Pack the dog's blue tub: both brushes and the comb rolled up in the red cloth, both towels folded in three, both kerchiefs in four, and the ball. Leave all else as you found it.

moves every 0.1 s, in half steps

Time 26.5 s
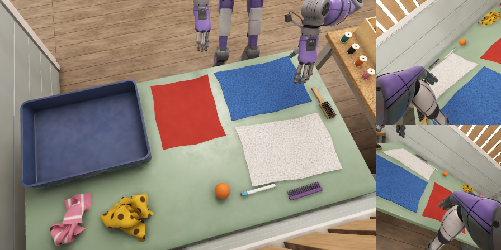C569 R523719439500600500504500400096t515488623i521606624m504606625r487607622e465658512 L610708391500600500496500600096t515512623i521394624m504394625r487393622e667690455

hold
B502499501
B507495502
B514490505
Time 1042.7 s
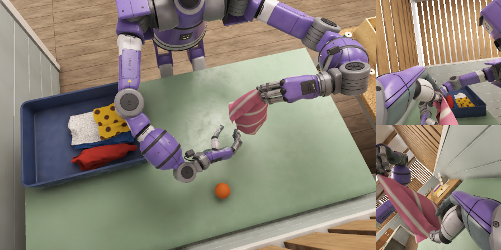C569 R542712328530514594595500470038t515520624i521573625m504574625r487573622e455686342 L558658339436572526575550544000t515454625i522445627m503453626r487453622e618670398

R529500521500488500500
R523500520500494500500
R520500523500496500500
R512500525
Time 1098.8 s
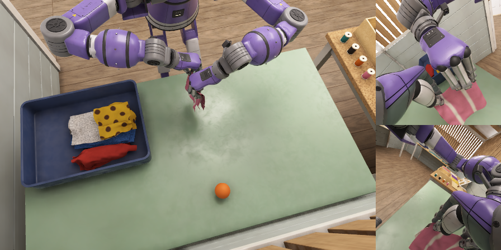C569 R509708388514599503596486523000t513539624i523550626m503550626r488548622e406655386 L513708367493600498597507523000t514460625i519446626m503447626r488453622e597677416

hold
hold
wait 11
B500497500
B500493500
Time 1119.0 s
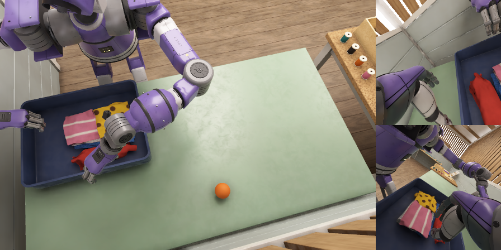C569 R365713337520598503597479516025t515526624i521567625m504567625r487567622e298668393 L433712297496600496577506564086t515504624i521403625m504403625r487402622e513672359

R481490522 L586502488498484501500e549504537
R480490523 L586502488498484501500
R480492523 L584502489497484499500
R480492523500502500500 L586502488496484501500
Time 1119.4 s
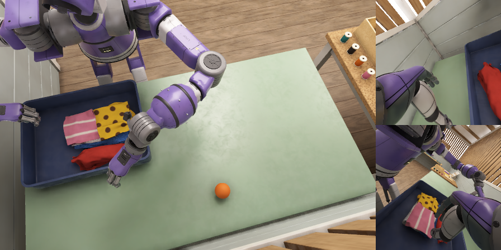C569 R360711342520598503597479516025t515526624i521567625m504567625r487567622e297669400 L452712294495600494568508572086t515504624i521403625m504403625r487402622e523673367

R480492523 L586502488496484501500
R481490522 L584504489497486499500
R480492523 L586504488497484499500e529498536
R481494522503500501500e502506528 L583504487497484499500e526498535
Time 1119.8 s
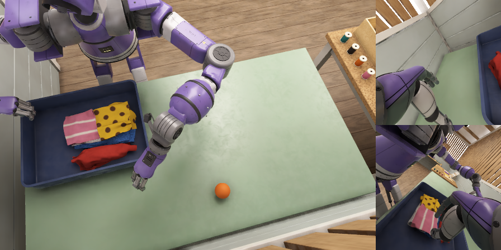C569 R356709347521598502597479515025t515526624i521567625m504567625r487567622e297669407 L471713292496599490559510580086t515504624i521403625m504403625r487402622e530674375

R483494521 L584504489497486499500e523500530
R483494518 L584506489497486499500e521504531
R485494517500500500500 L583506487497486499500e517500525
R488496515 L586508488497486499500
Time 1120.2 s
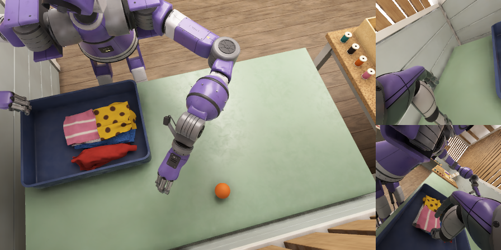C569 R352707352521598503597479514025t515526624i521567625m504567625r487567622e298670413 L489714289497599488550512586086t515504624i521403625m504403625r487402622e535674382

R491498511 L583508490497486499500
R494498506 L584506489497486499500
R497498502 L581512488500488500500
L583518487500488500500
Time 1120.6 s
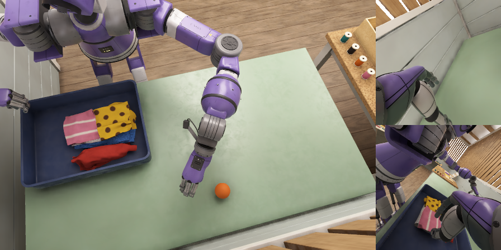C569 R351707353521598503597479514025t515526624i521567625m504567625r487567622e298670415 L508716286498599486542513590086t515504624i521403625m504403625r487402622e537675386

R500500500 L581526488500488500500
L580532490499488498500
L575536490499488498500e498508501
L574540491499488498500
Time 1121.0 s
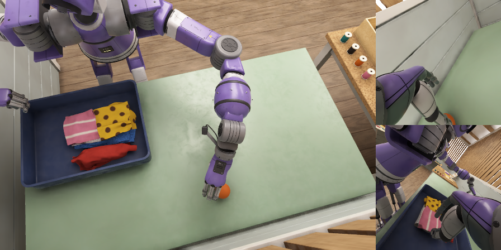C569 R351707354521598503597479514025t515526624i521567625m504567625r487567622e298670415 L525723284499599486533513593086t515504624i521403625m504403625r487402622e537678386

L569540492499490498500
L543528495
L513508498502498499500
hold
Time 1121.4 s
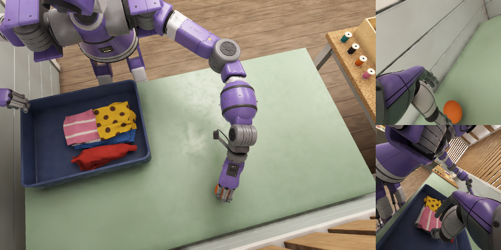C569 R351707353520598503597479514025t515526624i521567625m504567625r487567622e298670415 L535728283500599486529513595086t515504624i521403625m504403625r487402622e536680385

hold
hold
hold
L503522498
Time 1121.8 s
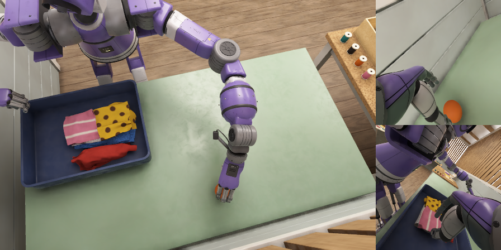C569 R351707354521598503597479514025t515526624i521567625m504567625r487567622e298670415 L535729283501599486529513595086t515504624i521403625m504403625r487402622e536680385

L507544496
L508552494
L508550494
L504546495
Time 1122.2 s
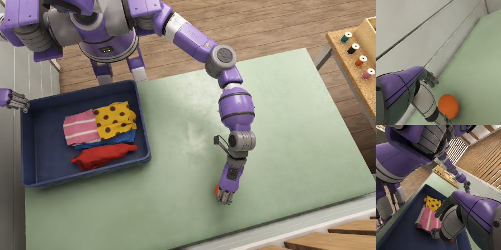C569 R351707353520598503597479514025t515526624i521567625m504567625r487567622e298670415 L536740282501599487529512595086t515504624i521403625m504403625r487402622e533685382

L501542494
L500538493
L501538494
L499538496
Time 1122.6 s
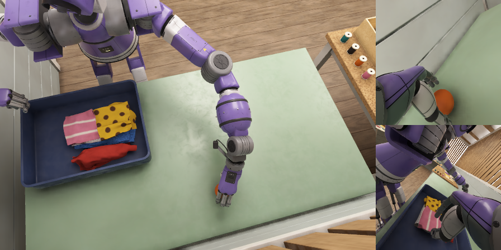C569 R351707353521598503597479514025t515526624i521567625m504567625r487567622e298670415 L536749280501599487529512595086t515504624i521403625m504403625r487402622e530690380

L499536496
L499522496
hold
hold
hold
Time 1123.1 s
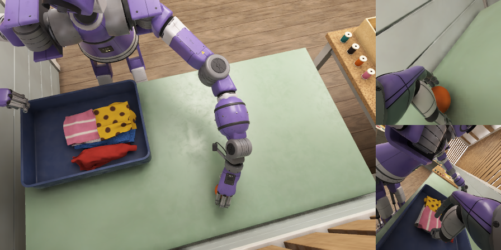C569 R351707354521598503597479514025t515526624i521567625m504567625r487567622e298670415 L536752280501599487529513595086t515504624i521403625m504403625r487402622e528692378

Lt500494500i500505500m500505500r500504500
hold
Lt500494500i500505500m500505500r500504500
Lt500495500i500505500m500505500r500504500
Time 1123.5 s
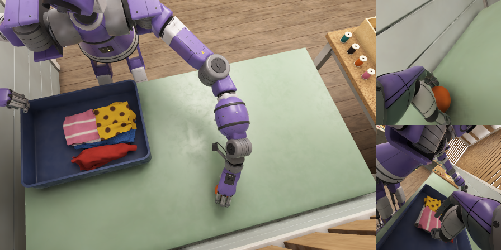C569 R351707354521598503597479514025t515526624i521567625m504567625r487567622e298670415 L536752280501599487529513595074t515497624i521408625m504408625r487406622e528692378

Lt500494500i500505500m500505500r500504500
Lt500495500i500505500m500505500r500504500
Lt500495500i500505500m500505500r500504500
Lt500495500i500505500m500505500r500504500
